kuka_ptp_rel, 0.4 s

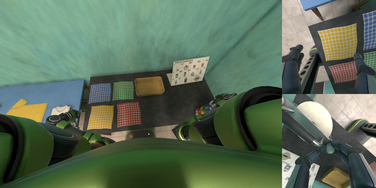R joints 66 2 112 13 -76 161, 284 -615 289, 0 0 -100, -70 72 0, 9, tips 0 -13 145, 12 13 146, -12 14 146. L joints 61 -10 114 40 -95 105, 298 471 229, 0 0 -100, 94 -35 0, 126, tips 0 75 145, 12 -74 147, -12 -74 147. Torso joints 843. Base. Camera 93 -7 1027, 43 -5 -90, -11 -99 0

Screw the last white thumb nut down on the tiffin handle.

R: PTP_REL {A1 -0.37, A2 0.01, A3 0.00, A4 -1.49, A5 0.36, A6 2.18}
R: GRIP(0.0)
